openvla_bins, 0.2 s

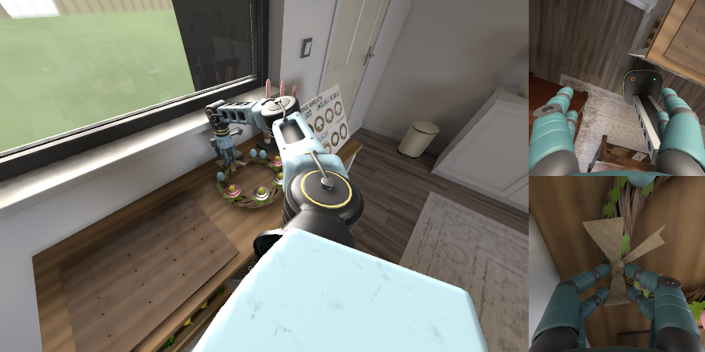R -165 -74 808, 0 70 71, 61 56 -56, 16, tips 19 -16 130, 19 17 130, -19 21 131, -19 -19 131. L -390 390 41, 0 70 71, 39 -65 65, 112, tips 19 66 131, 19 -66 131, -19 -66 131, -19 66 131. Base. Head -67 45. Camera 586, 0 -70 -71

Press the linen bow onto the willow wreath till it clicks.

128 128 128 128 128 128 4 128 128 128 128 128 128 128 128 128 128 128 128 128 128 128 128 128 128 255 128 128 128 128 128 128 128 128 128 128 128 128 128 128 128 128 128
